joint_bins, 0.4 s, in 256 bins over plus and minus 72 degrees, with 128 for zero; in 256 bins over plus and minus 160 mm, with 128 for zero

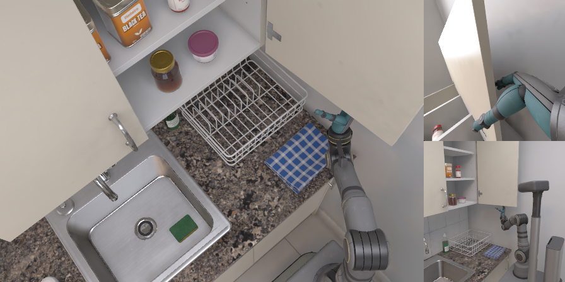R joints 9 2 -29 122 -3 -96 107, 399 -216 1425, 55 37 75, -5 -88 48, 81, tips 13 -8 104, 18 85 105, 4 86 106. Torso joints 594. Camera 125 277 2341, 38 -20 -91, -63 -77 -9

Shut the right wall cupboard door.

124 120 133 136 129 127 118 254 128 128 128 128 128 128 128 128 128 128
